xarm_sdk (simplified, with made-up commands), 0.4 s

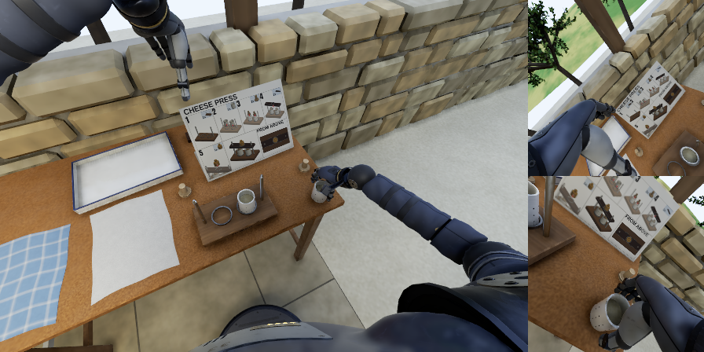R 524 -309 59, 0 -1 -100, 97 26 0, 77, tips 15 1 124, 21 93 126, 4 93 126, -13 93 122, -27 92 108. L 566 63 514, 0 0 -100, -100 0 0, 96, tips 15 12 123, 21 -106 124, 4 -106 125, -13 -107 122, -28 -104 102. Base. Camera 122 -14 755, 58 -11 -81, -19 -98 0
right.set_servo_cartesian([523.5, -308.7, 59.1, -179.9, 0.3, 104.9])
right.set_gripper_position(686)
right.move_thumb(14.8, 0.7, 124.2)
right.move_index(21.3, 93.0, 125.6)
right.move_middle(3.5, 93.2, 125.7)
right.move_ring(-12.7, 93.5, 121.5)
right.move_little(-27.1, 92.1, 108.1)
left.set_servo_cartesian([566.4, 62.8, 513.5, 180.0, 0.0, -90.0])
left.set_gripper_position(850)
left.move_thumb(15.1, 12.0, 123.1)
left.move_index(21.1, -105.7, 124.2)
left.move_middle(4.0, -106.2, 125.3)
left.move_ring(-12.5, -106.9, 121.6)
left.move_little(-28.1, -104.4, 102.2)
base.move(0.0, 0.0, 0.0)

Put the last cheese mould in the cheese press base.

right.set_servo_cartesian([524.0, -308.8, 59.3, -179.9, 0.3, 104.9])
right.set_gripper_position(351)
right.move_thumb(14.8, 17.9, 124.3)
right.move_index(21.3, 77.7, 125.7)
right.move_middle(3.5, 76.2, 125.8)
right.move_ring(-12.7, 76.4, 121.6)
right.move_little(-27.7, 78.0, 109.3)
left.set_servo_cartesian([566.5, 62.8, 513.5, 180.0, 0.0, -89.9])
